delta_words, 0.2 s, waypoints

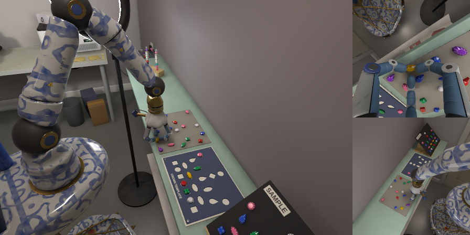R -75 614 656, -1 100 -1, 70 1 72, 22, tips 0 -19 133, 16 9 133, -17 9 133. Base. Camera 1467, 1 60 80, 100 -1 0

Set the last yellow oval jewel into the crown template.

R down 8 away 1 tipaway 0t500500500i500500500m500500500 B500500500
